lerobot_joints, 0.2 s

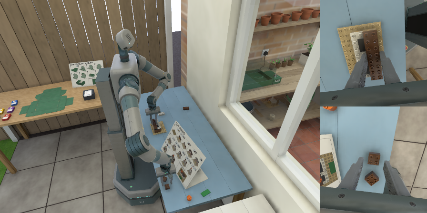R joints 55 83 -120 110 -131 35 -48, 261 -542 57, 0 0 -100, -99 -15 0, 50. L joints 46 24 -117 131 31 -89 38, 206 79 80, 0 0 -100, -98 -17 0, 30. Torso joints 889. Base. Camera 238 -1368 1358, 2 80 -60, 99 -7 -7
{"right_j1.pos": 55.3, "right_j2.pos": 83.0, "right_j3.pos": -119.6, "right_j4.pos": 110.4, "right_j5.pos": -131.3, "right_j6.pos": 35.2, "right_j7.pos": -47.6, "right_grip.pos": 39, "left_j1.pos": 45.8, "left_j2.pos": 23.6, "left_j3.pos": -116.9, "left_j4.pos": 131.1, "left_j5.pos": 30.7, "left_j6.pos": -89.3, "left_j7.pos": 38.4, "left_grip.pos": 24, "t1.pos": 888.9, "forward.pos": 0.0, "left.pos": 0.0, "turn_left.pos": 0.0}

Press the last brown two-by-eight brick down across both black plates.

{"right_j1.pos": 55.3, "right_j2.pos": 83.0, "right_j3.pos": -119.6, "right_j4.pos": 110.5, "right_j5.pos": -131.3, "right_j6.pos": 35.2, "right_j7.pos": -47.6, "right_grip.pos": 39, "left_j1.pos": 45.6, "left_j2.pos": 23.7, "left_j3.pos": -116.8, "left_j4.pos": 130.8, "left_j5.pos": 30.7, "left_j6.pos": -89.1, "left_j7.pos": 38.7, "left_grip.pos": 32, "t1.pos": 888.8, "forward.pos": 0.0, "left.pos": 0.0, "turn_left.pos": 0.0}
